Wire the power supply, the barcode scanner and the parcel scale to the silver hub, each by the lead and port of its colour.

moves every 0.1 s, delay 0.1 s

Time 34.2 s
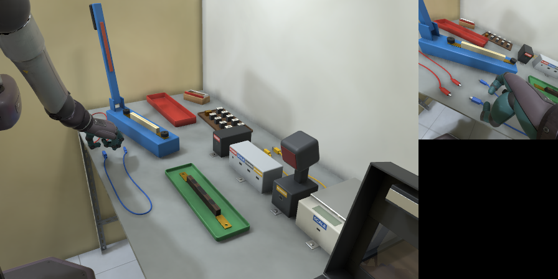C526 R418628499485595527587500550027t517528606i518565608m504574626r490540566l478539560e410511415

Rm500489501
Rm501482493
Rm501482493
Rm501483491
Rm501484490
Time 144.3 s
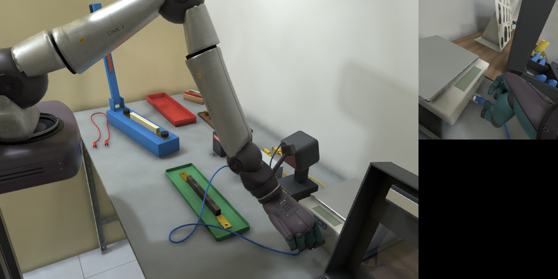C526 R556635399532594514559492420007t517531606i518562608m506543574r490540566l479539560e487511428

R498513498
R498516497
R499515498
R499513498
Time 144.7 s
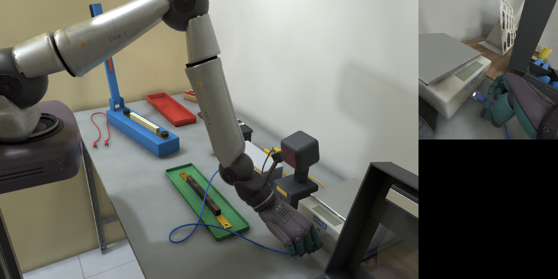C526 R555640399534593512563486424007t517531606i518562608m506543574r490540566l479539560e489515427

hold
hold
R499502498
hold
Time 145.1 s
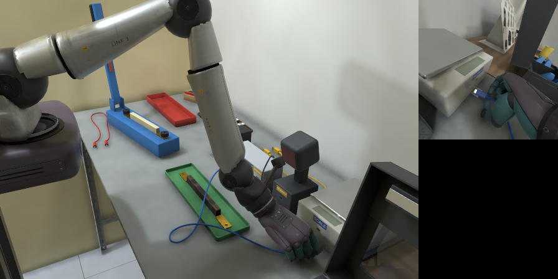C526 R556641399534593512563486424007t518532606i518562608m506543574r490540566l479539560e490516426

Rt500500501
Rt500502501i500498500
Rt500505500i501495500
hold
Ri501495500
Ri500495500
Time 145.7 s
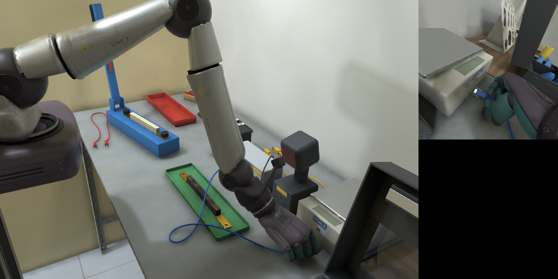C526 R556642399534593512563486424000t518536606i519557608m506543574r490540566l479539560e490516426

Ri500495500
Rt500497500i500499499
Rt500504497i501495496m500500499r500500498l500500499
Rt501512494i502488493m500500497r500500497l500500497
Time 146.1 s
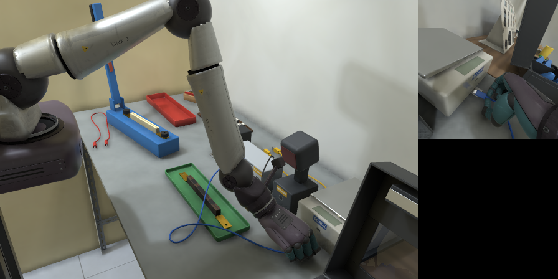C526 R556642399534593512563486424000t518535606i519554607m506543574r490540566l479539560e490516426

Rt502515492i503486491l501500497
Rm500500497r500500497
Rt502514492i502487492m500500497r500500497l501501497
Rm500500497
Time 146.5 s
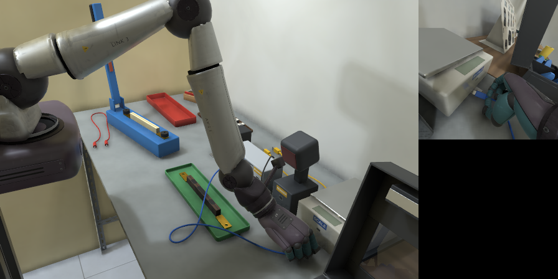C526 R556642399534593512563486424000t518538605i519552607m506543570r490540562l479539556e490516426

Rm500500497r500500497l500500498
Rm500500497r500500497l500500498
hold
Rt502515492m500500497r500501498l500501498
R499499498
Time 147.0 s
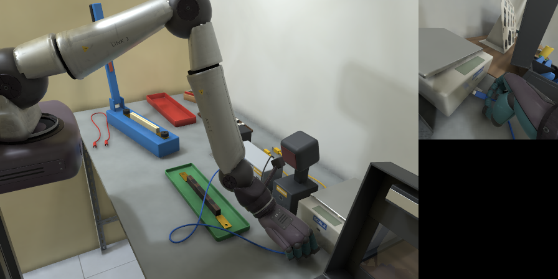C526 R556642399534593512563486424000t517538605i519552607m507544566r491540558l479540553e490516426

R498498498500500499500
R496494497i503486491m500501498r499501499l500501499
R494491496
R493486494
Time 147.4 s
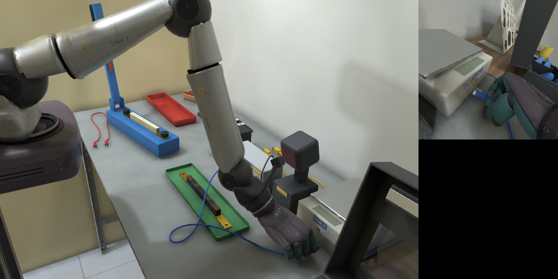C526 R555640398535593512563486424000t517538606i519552607m507544563r490541557l478541551e490515426

R492482494r500501499
R492482494t502513493i502488493r500502499
R494484495t502510495i502491495m500500501r500501500
R495490496t501507497i501493497m500500502r500500501l500500501
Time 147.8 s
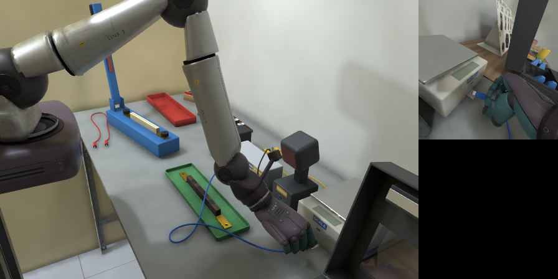C526 R553635397535593512563486424000t517537606i520552608m507545563r490542556l478541551e487509425

Rt501504498i501496498m500500504r500499503l500499502
Rt501505497m500499504r500499504l501499503
Rt501506497i501494497
Rt502507496i501494496m500500502
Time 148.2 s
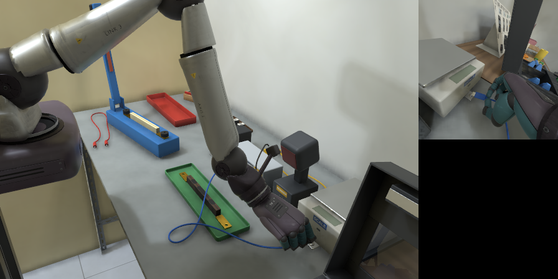C526 R552633397535593512563486424000t517537607i520552608m507544567r490541560l479541554e487507425

Rt502508496i501493496
hold
Rt502509495i501492495
hold
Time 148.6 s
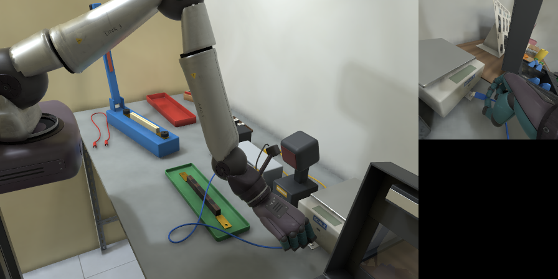C526 R552633397535593512563486424000t517537607i520552608m507544568r490541560l479540554e487507425

Rt501510495i501491495m500500499r500500499
Rt502511494i502491494l500500499
R500501498502501502500
R500501498505503505500t502512493i501490493m500500498r500501499
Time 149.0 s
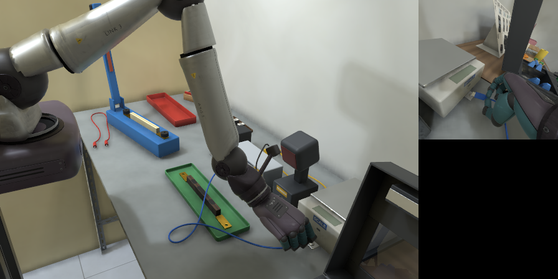C526 R552633397535593512563486424000t517537607i519551608m507544567r490541560l479540554e487507424

R501500497508505509500
R501500497511506512500t502513493i502489493r500501499l500501499
R501500498513507514500t503514492i502488492m500500499r500500499
R501501499514507515500
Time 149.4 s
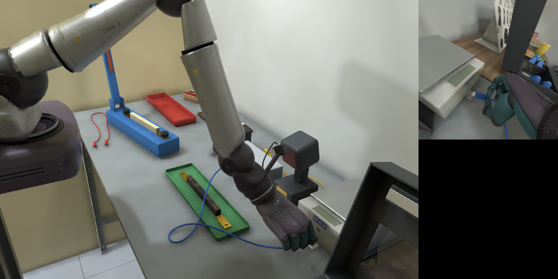C526 R552633397526595518559499420000t517537607i520551608m507544566r490542559l478541553e486505423

R501501499515508515500t502515491i502487491m500500499r500500498l500500499
R502501499515508515500
R501501498514508516500t503516490i503486490m500501498r499501499
R501501498514508516500
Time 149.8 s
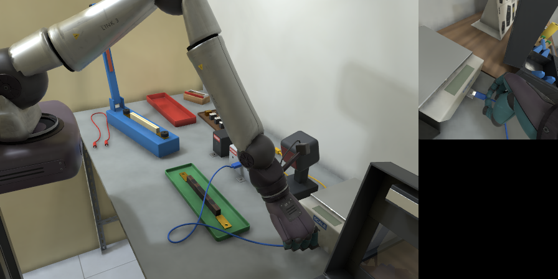C526 R553633398511593534549525416000t517537607i519552608m507544564r490542557l478541552e486507427

R500501499514508516500
R500501498514508515500
R500502498514507515500
R500502498513507514500t503517490r500501499l500501499
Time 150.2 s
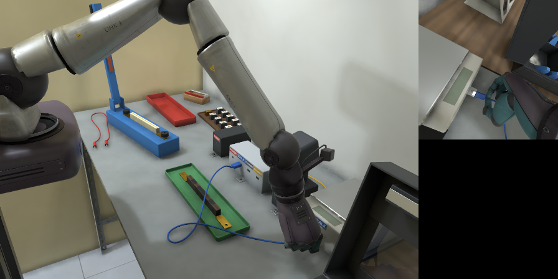C526 R553633398500589546537543418000t517537607i519552608m507545563r489543557l478541552e488512426

R500502498511505512500
R500500498508504508500
hold
R499500499502501502500
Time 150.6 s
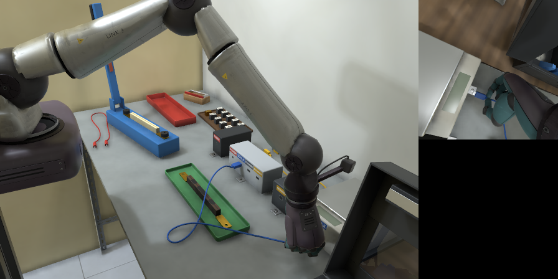C526 R553633399492582557525557422000t517537607i519552608m507545563r490543556l478542551e490515422

hold
hold
hold
hold
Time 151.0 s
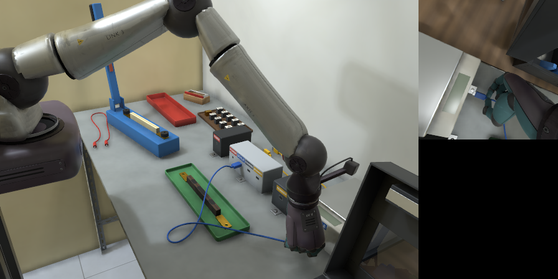C526 R553633399491581557524558422000t517537607i519552608m507545563r490543556l478542551e491515422

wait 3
R500501499e501507509
hold
R501501500
R500501499
hold
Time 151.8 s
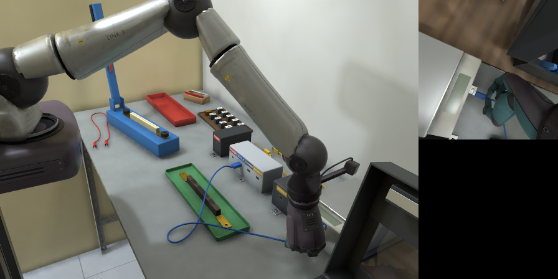C526 R553633399491581557524558422000t517537607i519552608m507545563r490543556l478542551e491516423

hold
R500501500
R501501501
R502502502
R502502502
hold
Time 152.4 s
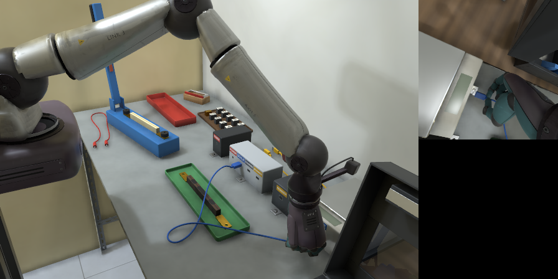C526 R554633400491581557524558422000t517537607i519552608m507545563r490543556l478542551e491517424

hold
hold
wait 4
R501501500
R502501500
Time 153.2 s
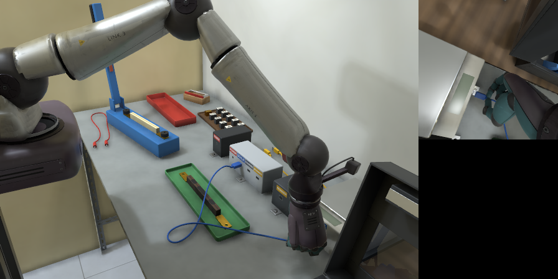C526 R554633400491581557524558422000t517537607i519552608m507545563r490543556l478542551e491517424

R502501501
R502501500
R502500500
R502500500
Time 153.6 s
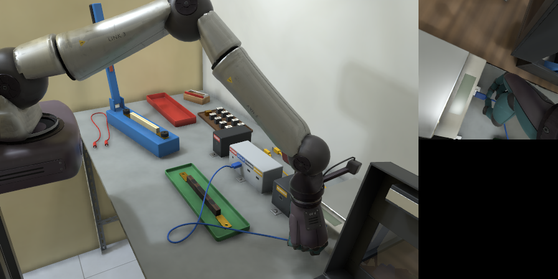C526 R555633401491581557524558422000t516538607i519552608m507545563r490543556l478542551e491517424

R503500500
R503500500
R503499500
R503499500
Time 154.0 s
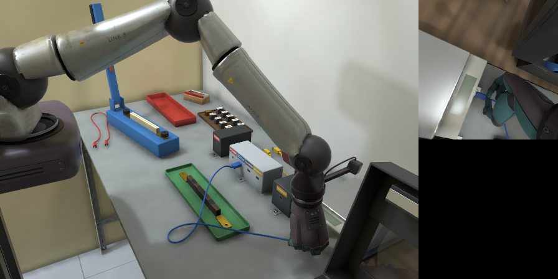C526 R555633401491581557524558422000t516538607i519552608m507545563r490543556l478542551e491518424

R504499501
R505498501
hold
hold
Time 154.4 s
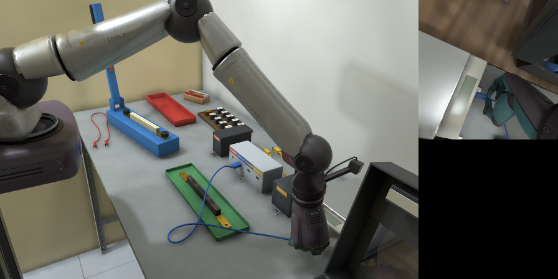C526 R556633400491581557524558422000t515538607i519552608m507545563r490543556l478542551e491518424

hold
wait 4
R501499500
R499499499
R497500499
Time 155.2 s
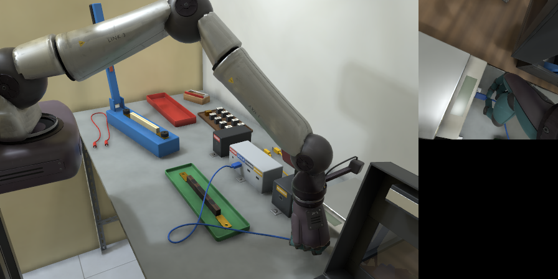C526 R556633400491581557524558422000t515538607i519552608m507545563r490543556l478542551e491518424

R496500498
hold
hold
hold
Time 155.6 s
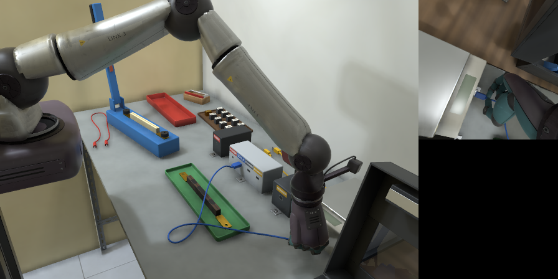C526 R555633400491581557524558422000t516538607i519552608m507545563r490543556l478542551e491517424

R499501498
hold
hold
hold
